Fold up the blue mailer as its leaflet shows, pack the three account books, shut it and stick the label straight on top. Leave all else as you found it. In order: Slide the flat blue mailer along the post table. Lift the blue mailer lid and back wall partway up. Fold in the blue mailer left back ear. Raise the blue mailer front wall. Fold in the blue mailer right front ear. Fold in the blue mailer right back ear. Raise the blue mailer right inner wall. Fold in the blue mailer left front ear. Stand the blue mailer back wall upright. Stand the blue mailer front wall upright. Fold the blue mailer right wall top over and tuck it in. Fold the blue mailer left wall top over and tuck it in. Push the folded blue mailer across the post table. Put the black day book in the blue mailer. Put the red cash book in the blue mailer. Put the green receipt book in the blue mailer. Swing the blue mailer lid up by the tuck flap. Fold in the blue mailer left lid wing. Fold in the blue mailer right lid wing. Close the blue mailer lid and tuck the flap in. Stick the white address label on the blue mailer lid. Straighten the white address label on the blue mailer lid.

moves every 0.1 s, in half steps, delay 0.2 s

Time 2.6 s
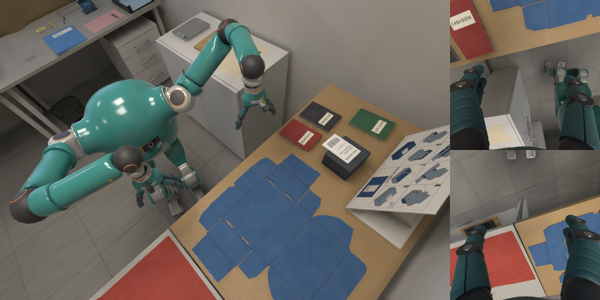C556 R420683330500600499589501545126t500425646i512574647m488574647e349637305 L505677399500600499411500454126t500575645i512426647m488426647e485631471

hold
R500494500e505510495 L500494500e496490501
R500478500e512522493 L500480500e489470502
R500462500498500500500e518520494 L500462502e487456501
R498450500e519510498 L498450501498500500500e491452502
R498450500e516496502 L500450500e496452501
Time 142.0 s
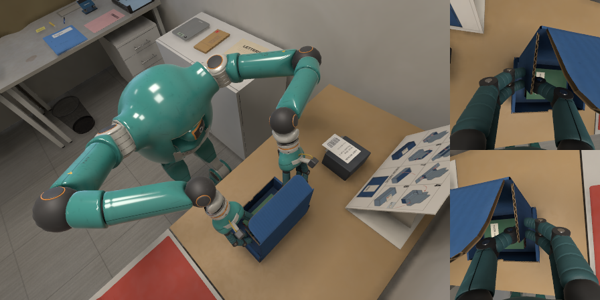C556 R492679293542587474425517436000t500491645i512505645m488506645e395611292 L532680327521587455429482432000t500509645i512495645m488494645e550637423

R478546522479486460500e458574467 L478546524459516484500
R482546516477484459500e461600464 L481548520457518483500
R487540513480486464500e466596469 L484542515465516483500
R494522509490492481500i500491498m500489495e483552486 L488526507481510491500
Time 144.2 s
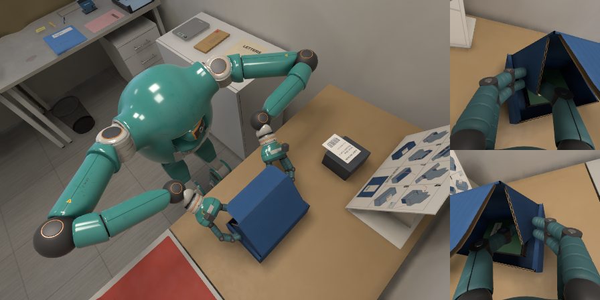C556 R486691300579549463446528421025t500479646i512521646m488522646e381633283 L525691335530549418416472453000t500510645i512495645m488494645e554654442

R462504520535466492500t500498500i500501500m500497500e387522518
R455494508541474500500e397504527
R462482495541490508500t500498500i500502500m500501501e428472528
R473476485536502513500e463460524
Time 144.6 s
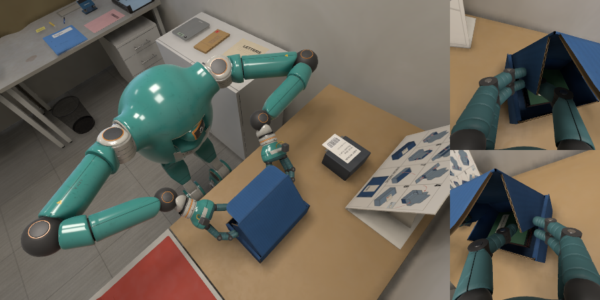C556 R482692304585550482459541419026t500478646i512521647m488522646e367636285 L525691335530549418416472453000t500510645i512495645m488494645e554654442

R480478481531510516500i500501500m500501500e479466518
R481478477530514520500t500498500i500502500m500501500 Lt500480489i500509497
R477480476532514522500
R477478476534514522500t500499500
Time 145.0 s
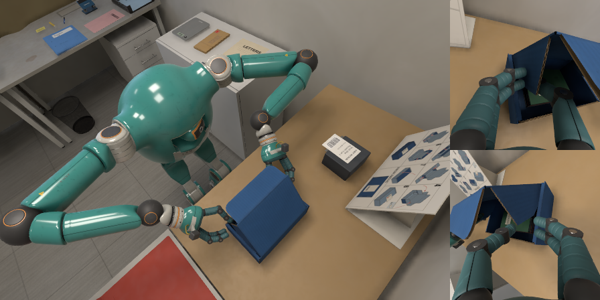C556 R475687301580560498455558432029t500476646i512522647m488523647e357629290 L525691335529549418416472453000t500510645i512495645m488494645e554653442

R476476478536516523500t500499500i500502500m500502500
R483468484537522525500t500499500
R492458490535532527500t500498500i500502500m500502500
R510454502526542529500
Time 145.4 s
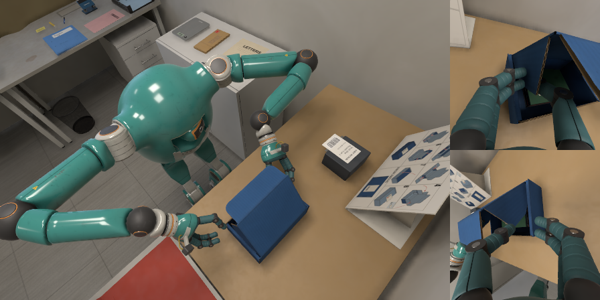C556 R469683296569572505438563454032t500475646i512524647m488524647e354626292 L525691335529549418416472453000t500510645i512495645m488494645e554653442

R523450514518552527500t500498500i500502500m500502500e560450498
R530448520514556526500
R530448520514556528500t500498500i500502500m500502500
R538452521514556528500e594452504
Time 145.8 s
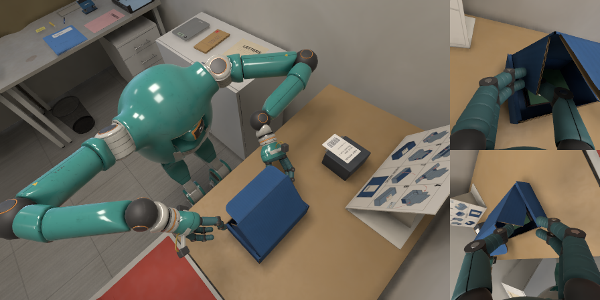C556 R470673296555583502417555489036t500473646i512526647m488526647e362619292 L525691335529549418416472453000t500510645i512495645m488494645e554654442

R546460530512554526500t500497500i500503500m500503500e605462507
R560474543511548521500e613462517
R572484558510542519500t500497500i500503500m500503500e622458531
R585496567510538519500t500497500i500503500m500503500e631464544 Li500508498
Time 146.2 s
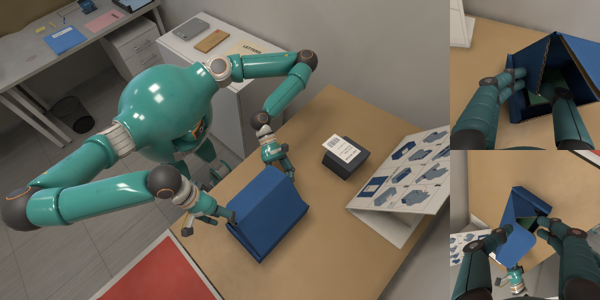C556 R478663301536593491412537530040t500471646i512528647m488528647e382609293 L525691335529549418416472453000t500510645i512495645m488494645e554654442

R591504573508538516500t500497500m500503500
R591508575508538516500t500496500i500503500m500504500
R586510572507534514500i500503500 Lt500485492i500506498m500508497
R562524552506524510500 Lt500495498i500502500m500503499
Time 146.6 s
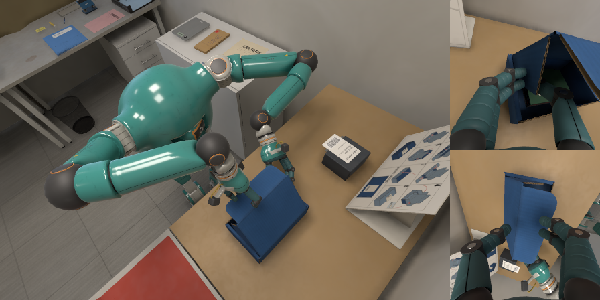C556 R495661315519597489422522558047t500467646i512531647m488531647e411601302 L525691335529549418416472453000t500510645i512495645m488494645e554654442

R532536530503512505500 Lt500501500i500499500m500499500
R509544514 Lt500502500i500498500m500498500
R499544506 Lt500503499i500496500m500496500
R497530503 Lt500504499i500496500m500496500
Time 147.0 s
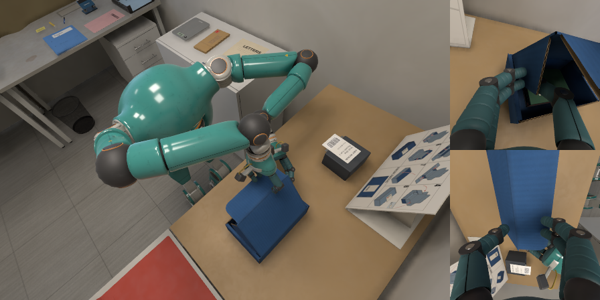C556 R508666327509599490432514572052t500465646i512534647m488534647e430603312 L525691335529549418416472453000t500511646i512495645m488493645e554654442

Ri500501500 L498502501500504502500i500494501m500495501
R500502500 L485504521496520518500t500508500i500486501m500488501
L475508543492534535500t500504500i500489501
L495506556498530545500t500504501i500492501m500490500
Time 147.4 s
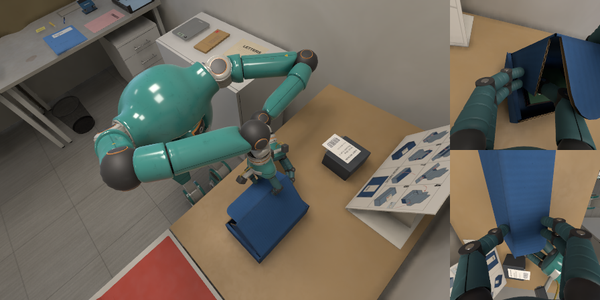C556 R508672328509599490432514572053t500464646i512534647m488534647e431605311 L525692335528549417416471455009t500515645i512490645m488488646e554654443

L524504555507518547500i500498500m500497500
Ri500501500 L535500541511508542500t500498500i500501500m500502500e475432560
Ri500501499 L533498524510502529500t500494498i500505499m500507499e483444527
Rt500500499 L527498515509500521500t500499499i500501500m500501500
